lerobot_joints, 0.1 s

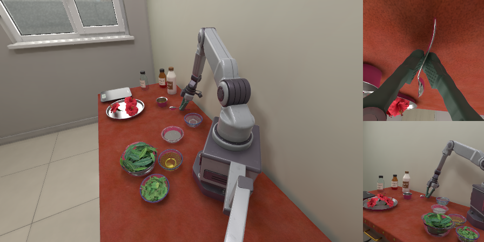R joints 59 65 92 49 29 51, 306 -355 797, 34 14 -93, -43 90 -2, 1. Camera 30 380 1318, 28 -73 -62, -94 -35 0
{"j1.pos": 59.0, "j2.pos": 65.4, "j3.pos": 91.6, "j4.pos": 49.1, "j5.pos": 28.9, "j6.pos": 50.7, "grip.pos": 1}

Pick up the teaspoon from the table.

{"j1.pos": 59.1, "j2.pos": 64.9, "j3.pos": 94.2, "j4.pos": 60.4, "j5.pos": 32.6, "j6.pos": 33.4, "grip.pos": 0}
